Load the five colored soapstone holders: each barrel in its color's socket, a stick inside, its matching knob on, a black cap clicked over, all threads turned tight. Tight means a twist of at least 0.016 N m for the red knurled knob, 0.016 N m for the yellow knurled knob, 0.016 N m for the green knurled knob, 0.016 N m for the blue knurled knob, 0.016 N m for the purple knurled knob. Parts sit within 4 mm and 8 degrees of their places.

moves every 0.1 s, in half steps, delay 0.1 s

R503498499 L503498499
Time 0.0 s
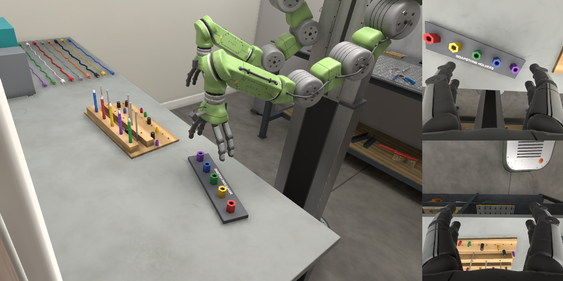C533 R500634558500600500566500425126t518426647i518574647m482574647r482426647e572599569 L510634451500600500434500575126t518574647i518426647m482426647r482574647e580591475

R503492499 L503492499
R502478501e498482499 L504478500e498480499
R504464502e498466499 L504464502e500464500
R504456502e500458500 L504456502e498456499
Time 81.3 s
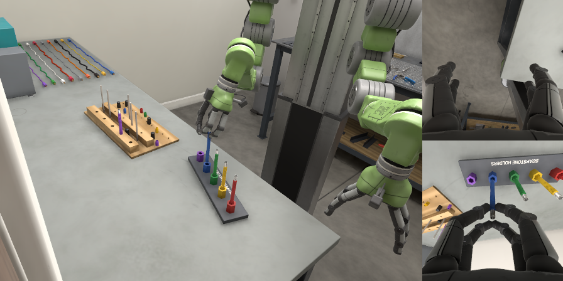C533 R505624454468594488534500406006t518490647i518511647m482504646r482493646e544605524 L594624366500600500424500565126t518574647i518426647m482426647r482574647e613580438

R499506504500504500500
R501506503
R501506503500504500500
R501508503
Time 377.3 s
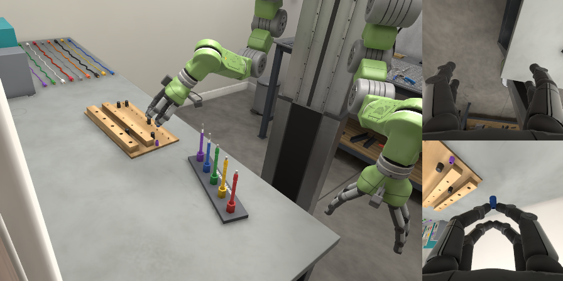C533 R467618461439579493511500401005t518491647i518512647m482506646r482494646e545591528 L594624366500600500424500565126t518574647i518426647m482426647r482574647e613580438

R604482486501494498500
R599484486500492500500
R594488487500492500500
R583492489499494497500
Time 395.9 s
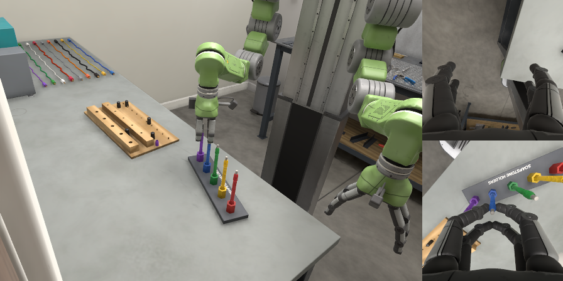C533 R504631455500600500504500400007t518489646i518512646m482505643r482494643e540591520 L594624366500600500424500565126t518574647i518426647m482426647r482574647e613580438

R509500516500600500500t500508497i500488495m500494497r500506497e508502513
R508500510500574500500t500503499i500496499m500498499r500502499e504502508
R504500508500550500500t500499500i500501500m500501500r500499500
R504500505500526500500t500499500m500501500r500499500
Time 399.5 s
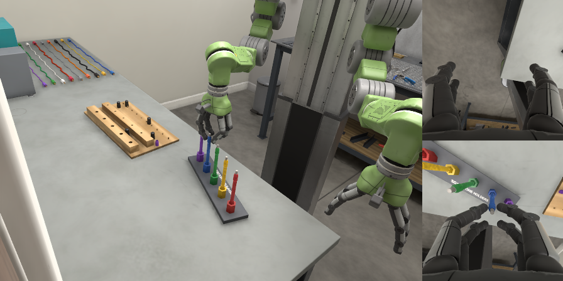C533 R511631459500600500417500556013t518486647i518514647m482515647r482485646e545580528 L594624366500600500424500565126t518574647i518426647m482426647r482574647e613580438

R499500504500492500500t500502499i500496499m500497499r500503499
Rt500507497i500489495m500490496r500509496
Rt500512495i500482492m500484493r500515493
Rt500513494i500481491m500484492r500515493
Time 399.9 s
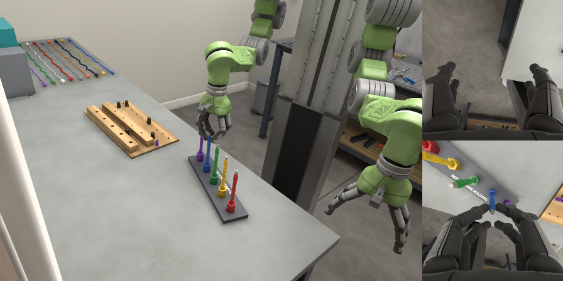C533 R511631459500600500413500550008t518487646i518512646m482508644r482491644e545580528 L594624366500600500424500565126t518574647i518426647m482426647r482574647e613580438

R502498501500504500500t500514494i500481491m500488494r500512494
R503498499500520500500r500512495
R506498499500542500500
R509498494500570500500
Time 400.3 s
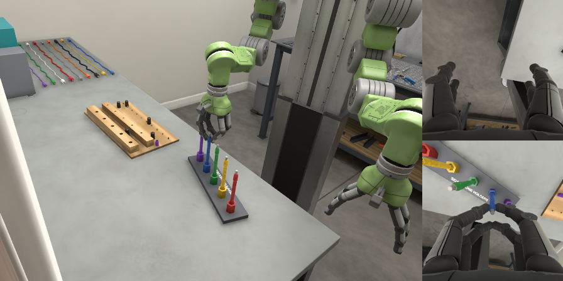C533 R511631459500600500419500559007t518488646i518511646m482505643r482494643e545580528 L594624366500600500424500565126t518574647i518426647m482426647r482574647e613580438

R510498490500594500500
R509498487499608502500t500512495i500482492m500490495r500510495
R506498485499614502500
R500498486500616500500i500483493m500491496r500510496
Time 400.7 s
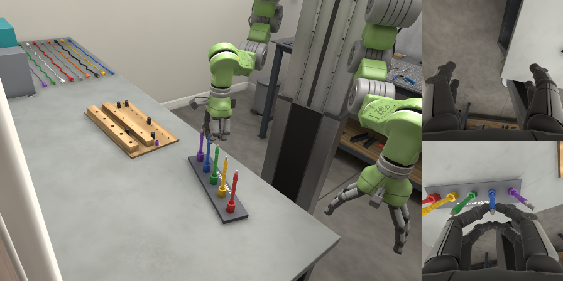C533 R513631456499600500479500598007t518488646i518511646m482505643r482494643e544584526 L594624366500600500424500565126t518574647i518426647m482426647r482574647e613580438

R497500486500616500500i500484493r500509496
R493500485500618500500t500511495
R492498487498616499500m500492496r500508496
R488498489498616499500t500510496i500485494
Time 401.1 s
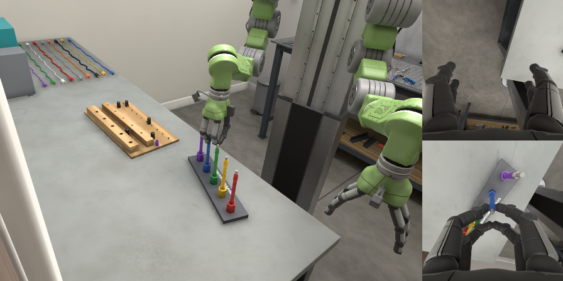C533 R512631452500600500562500578007t518488646i518512646m482505644r482494644e542588521 L594624366500600500424500565126t518574647i518426647m482426647r482574647e613580438

R485498494500616500500r500508497e491508484
R482498498500618500500m500493497r500507497e493500488
R483500500500618500500e494498491
R482498505499616502500i500486494e496500495
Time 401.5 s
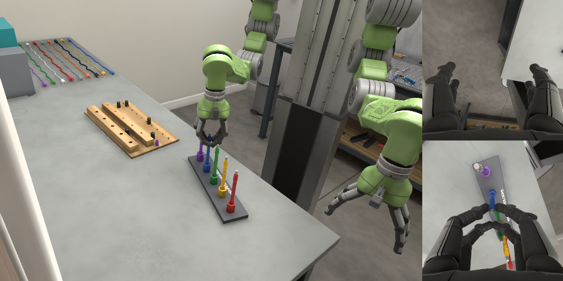C533 R509631451500600500600500501007t518488646i518512646m482505644r482494644e540590518 L594624366500600500424500565126t518574647i518426647m482426647r482574647e613580438

R483498510499616502500t500509496m500494497r500506497e498500499
R485500514500618500500i500487494e497500501
R488498514500616500500e498500503
R491498516500616500500e503500507
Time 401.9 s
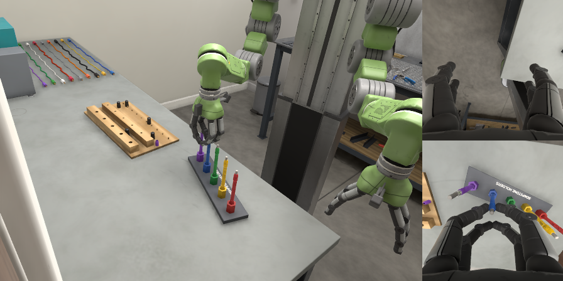C533 R505631452500600500564500423007t518488646i518512646m482506644r482494644e540590518 L594624366500600500424500565126t518574647i518426647m482426647r482574647e613580438

R496498519500618500500e505500511
R500500522500616500500e505502513
R503500521500614500500e505500513
R505498518500610500500e507500515
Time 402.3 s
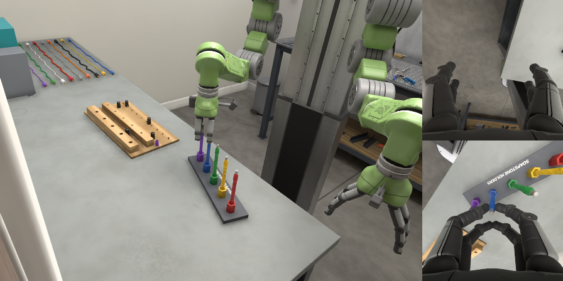C533 R504631456500600500493500400007t518488646i518512646m482506644r482494644e540591520 L594624366500600500424500565126t518574647i518426647m482426647r482574647e613580438

R507498515500600500500t500507497i500490496m500495498r500505498e507502512
R509500511500576500500t500503499i500496499m500498499r500502499e504504508
R507500507500550500500t500499500i500501500m500501500r500499500
R504500505500526500500t500499500i500501500m500501500r500499500
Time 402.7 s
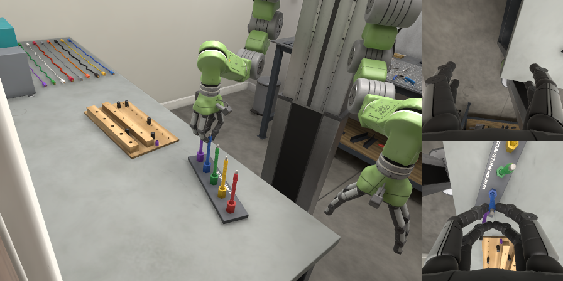C533 R506631458500600500428500430008t518488646i518512646m482506644r482493644e542591523 L594624366500600500424500565126t518574647i518426647m482426647r482574647e613580438

Rt500498500i500502500m500502500r500498500
Rt500498500i500502500m500502500r500498500
Rt500497500i500503500m500503500r500497500
Rm500505501r500496501
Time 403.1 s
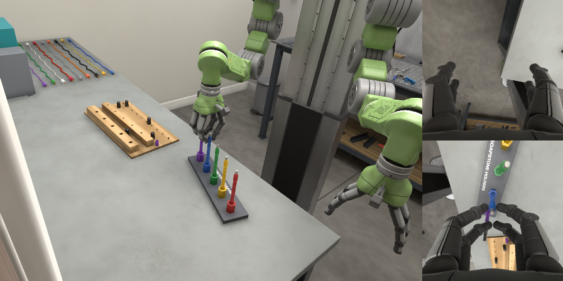C533 R506631459500600500421500439014t518485647i518515647m482508644r482491644e542592523 L594624366500600500424500565126t518574647i518426647m482426647r482574647e613580438

Rt500498500i500502500m500507502r500494502
R499498502500496500500m500506502r500494502
R497498501500480500500i500501500m500505502r500495502
R495500497500458500500m500503501
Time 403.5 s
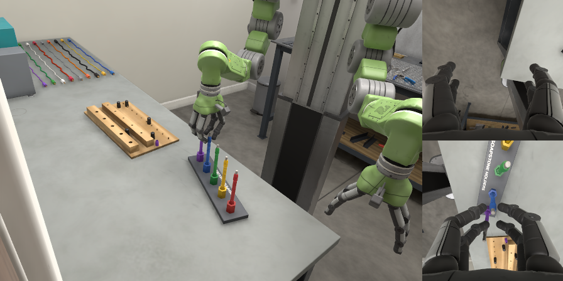C533 R506631459500600500423500436018t518483647i518517647m482515646r482485646e542591523 L594624366500600500424500565126t518574647i518426647m482426647r482574647e613580438

R495500494500430500500
R492500490500406500500r500499500
R495498487500394500500m500501500r500499500
R499498484500386500500
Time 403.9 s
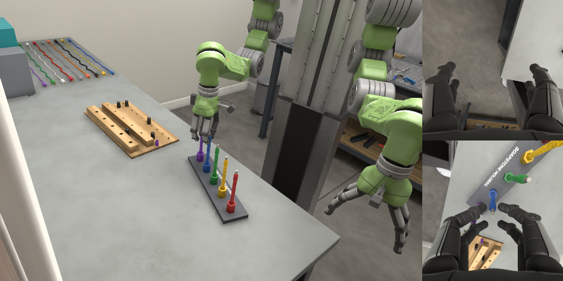C533 R504631456500600500471500404019t518483647i518517647m482517647r482483647e541589521 L594624366500600500424500565126t518574647i518426647m482426647r482574647e613580438

R503500485500384500500
R506500487498384499500e499476494 Le500502500
R509498487498382499500
R512498489500382500500
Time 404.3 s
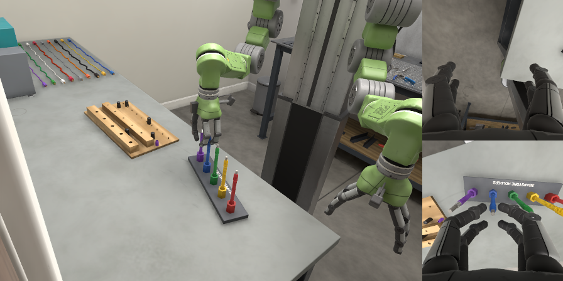C533 R505631453500600500555500416019t518483647i518517647m482517647r482483647e540585520 L594623366500600500424500565126t518574647i518426647m482426647r482574647e613580438

R515500493500384500500
R518498495500384500500
R518498498500384500500
R519498504500382500500
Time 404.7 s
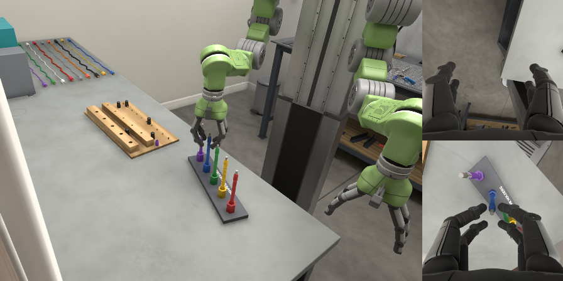C533 R508631451500600501599500490019t518483647i518517647m482517647r482483647e541581519 L594624366500600500424500565126t518574647i518426647m482426647r482574647e613580438

R519498508498382499500e507500512
R514500512498384499500e507508512
R513500513500384500500e505506513
R511498515500384500500e505502513
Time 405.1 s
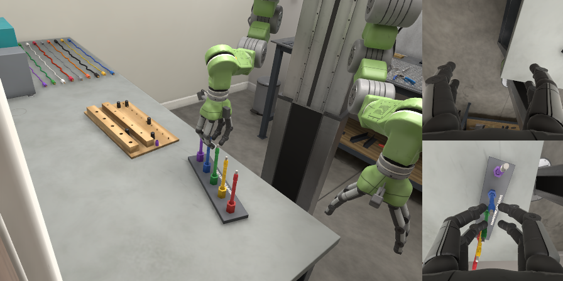C533 R512631452500600500571500571019t518483647i518517647m482517647r482483647e542580522 L594623366500600500424500565126t518574647i518426647m482426647r482574647e613580438

R508500520500384500500e507502515
R504498519500382500500e506502516
R501498520500382500500e505502513
R496500519500384500500e505502511
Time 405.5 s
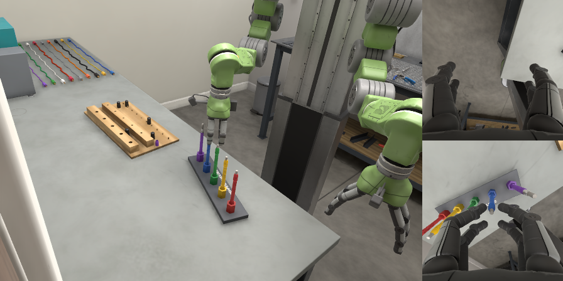C533 R513630456500600500490500600019t518483647i518517647m482518647r482483647e544580525 L594624366500600500424500565126t518574647i518426647m482426647r482574647e613580438

R492500519500390500500e503500509
R490498515500400500500t500503500i500497500m500497500r500503500e501500506
R493500510500426500500t500505500i500495500m500495500r500505500e501500503
R495500507500450500500t500505500i500495500m500495500
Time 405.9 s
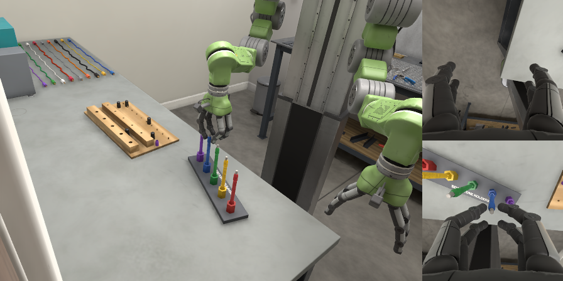C533 R511631459500600500423500564016t518484647i518516647m482516647r482484647e545581527 L594624366500600500424500565126t518574647i518426647m482426647r482574647e613580438

R497500505500474500500t500501500i500498500m500499500r500501500
Rt500505498i500492497m500493497r500507497
Rt500510496i500485494m500486494r500514494
R502498501t500514493i500480490m500481491r500519491
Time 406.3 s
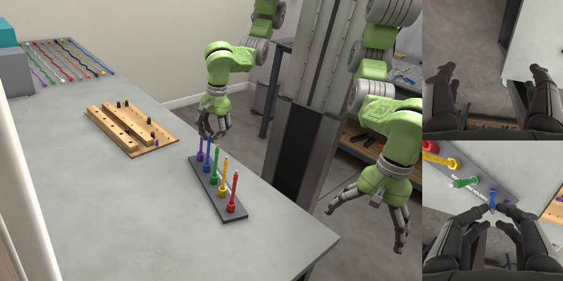C533 R511631459500600500413500550009t518487646i518513646m482511645r482489645e545580528 L594624366500600500424500565126t518574647i518426647m482426647r482574647e613580438

Rt500513494i500482491
R502498501500504500500t500514494i500481491
R502498501500520500500i500480491m500487494r500513494
R506498499500540500500t500514494m500486494
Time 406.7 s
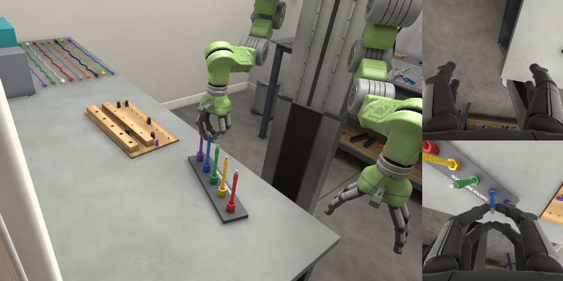C533 R511631459500600500414500551007t518489646i518511646m482506643r482494643e545580528 L594624366500600500424500565126t518574647i518426647m482426647r482574647e613580438

R509500494500566500500t500510496i500486494m500492497r500507497
R508500491500590500500t500506498i500491497m500498500r500502500
R508498488500604500500t500508497i500489496m500495498r500505498
R507498486500610500500t500510496i500487495m500493497r500507497
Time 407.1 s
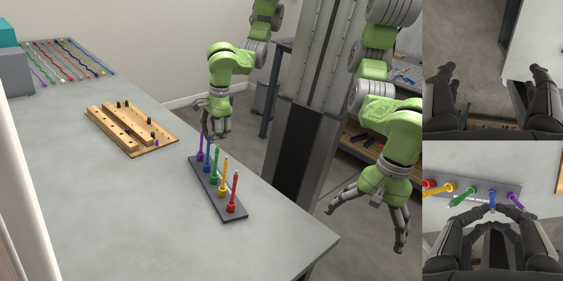C533 R513631457500600500456500590008t518488646i518512646m482506644r482493644e544583526 L594624366500600500424500565126t518574647i518426647m482426647r482574647e613580438

R503500485500612500500t500511495i500484493m500491495r500510495
R497500486499610502500t500512494i500482491m500489494r500512494
R495498487499610502500t500514493i500480490m500487493r500513493
R492498487500612500500i500479490m500486493r500514493
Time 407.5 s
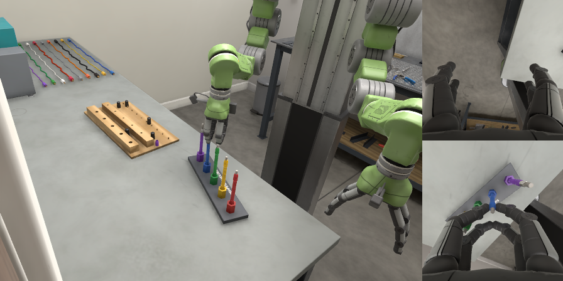C533 R513631454500600500537500593007t518489646i518512646m482505644r482494644e543587523 L594624366500600500424500565126t518574647i518426647m482426647r482574647e613580438

R490498490500612500500
R486500493500612500500e491510484
R483500496500612500500e492502487
R484498499500612500500e492500490
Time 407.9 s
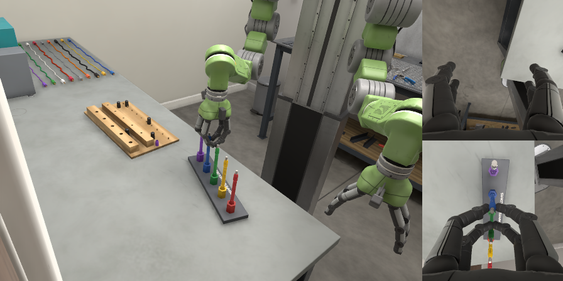C533 R510631451500600500594500533007t518489646i518512646m482505644r482494644e541590519 L594624366500600500424500565126t518574647i518426647m482426647r482574647e613580438

R483498503499612502500e495500494
R485498507499612502500e497500498
R486498510500610500500e497502501
R487498513498612499500e498500503
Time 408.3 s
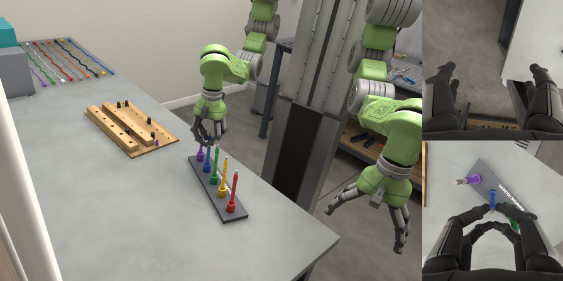C533 R507631451500600500592501460007t518489646i518512646m482505644r482494644e540591517 L594624366500600500424500565126t518574647i518426647m482426647r482574647e613580438

R490498515500612500500e500498507
R492500519500612500500e502500508
R496500519499612502500e505500511
R501498520500612500500e505502511
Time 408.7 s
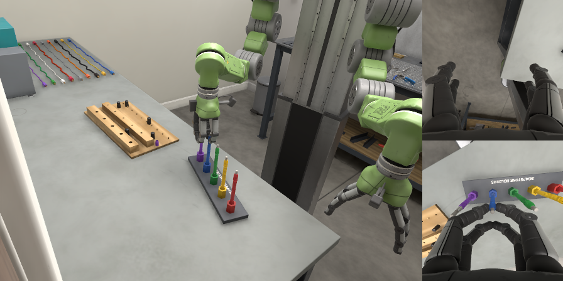C533 R504631454500600500521500402007t518489646i518512646m482505644r482494644e540591519 L594624366500600500424500565126t518574647i518426647m482426647r482574647e613580438

R504498519500612500500e505502511
R506500519500610500500e508500513
R510500517500604500500e507502512
R514498512500594500500t501509496i500485493m500490495r500510495e504508508
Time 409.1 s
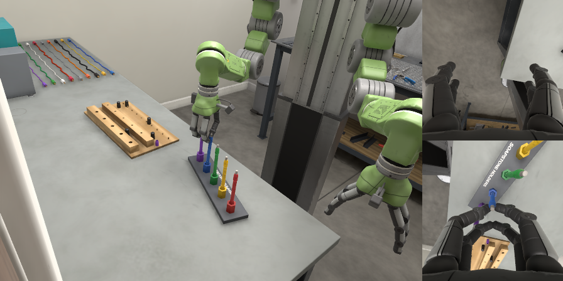C533 R505631458500600500441500419002t517491645i518510646m482505644r482494644e541591522 L594624366500600500424500565126t518574647i518426647m482426647r482574647e613580438

R513498506500572500500t500501500i500497499m500496499r500504499
R511498502500548500500t500497501i500504501m500501500r500499500
R507498500500524500500i500505501m500501500r500499500
R504498498500508500500t500497500i500505501m500502500r500498500
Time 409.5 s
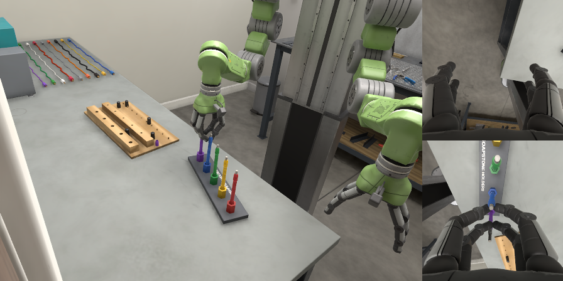C533 R506631460500600500411500455004t517490645i518510646m482507644r482493644e542593523 L594623367500600500424500565126t518574647i518426647m482426647r482574647e613580438

Rt500497500i500504501m500502500r500498500
Rt500496500i500504500m500503500r500497500
Rt500496500
Rt500498500i500503500m500505500r500496500
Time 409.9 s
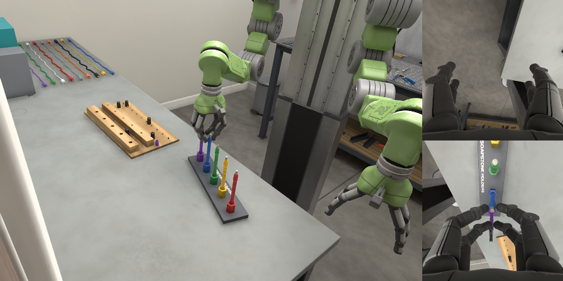C533 R507631459500600501410500457012t517486646i518514646m482509644r482491644e542593523 L594624366500600500424500565126t518574647i518426647m482426647r482574647e613580438

Rt501498500m500506501r500495501
Rt501499501m500506502r500494502
R502490501m500505502r500495502
R502478501
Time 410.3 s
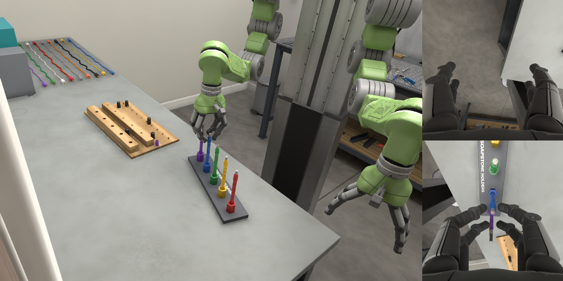C533 R507631459500600500410500457018t518483646i518517646m482514645r482486645e542593523 L594624366500600500424500565126t518574647i518426647m482426647r482574647e613580438

R501462503
R501450503
R501452503502496501500r500499500
R499462502505490503500m500501500
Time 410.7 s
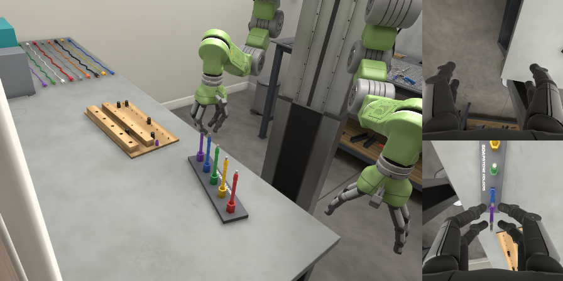C533 R507622459500600500410500456018t518483647i518517646m482517646r482483646e542588522 L594624366500600500424500565126t518574647i518426647m482426647r482574647e613580438

R498474499508482506500t500499500
R498484499510476507500
R499490497512474508500
R499494497513472509500e501468491 Le500502500
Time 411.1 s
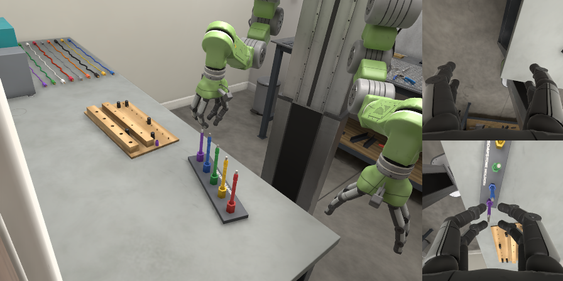C533 R506617459495600507418499443019t518482647i518517646m482518646r482482646e541580521 L594624366500600500424500565126t518574647i518426647m482426647r482574647e613580438

R498494499512472511500
R499494497510472510500
R501494498509472511500
R501494498511472512500
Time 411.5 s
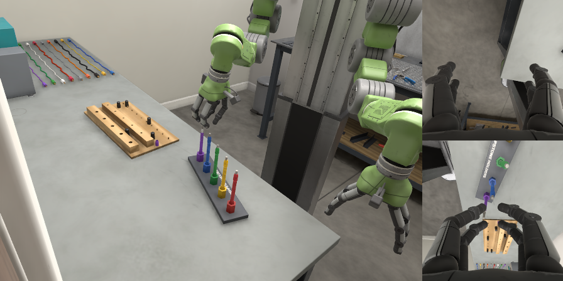C533 R506616458485598514432500427019t518482647i518517646m482518646r482482646e542575519 L594624366500600500424500565126t518574647i518426647m482426647r482574647e613580438

R499494497511472512500e503504495
R499494497508472513500
R501496498507472515500
R503496499507472515500
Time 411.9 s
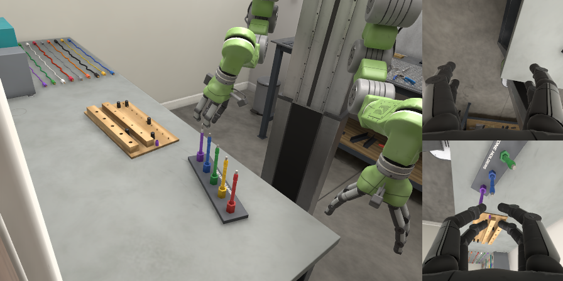C533 R505615457474595516447500415019t518482647i518517646m482518646r482482646e543575518 L594624366500600500424500565126t518574647i518426647m482426647r482574647e613580438

R503496499507476512500e505514503
R502496501503480509500
R502496501503486507500
R502498501502492504500
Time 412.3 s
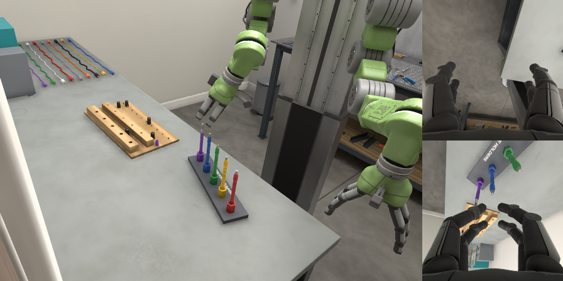C533 R505614456462591514465500406019t518482647i518517646m482518646r482482646e544578520 L594624366500600500424500565126t518574647i518426647m482426647r482574647e613580438

R501498503501496503500
hold
hold
hold
B498497501
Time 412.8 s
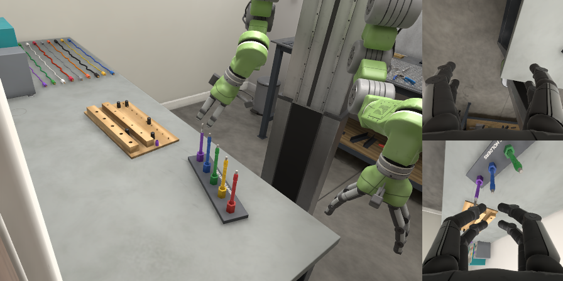C533 R505613456460591514467500406019t518482647i518517646m482518646r482482646e544578521 L594624366500600500424500565126t518574647i518426647m482426647r482574647e613580438

B492490504
R499500504 B484480508
B477471512
B471463515
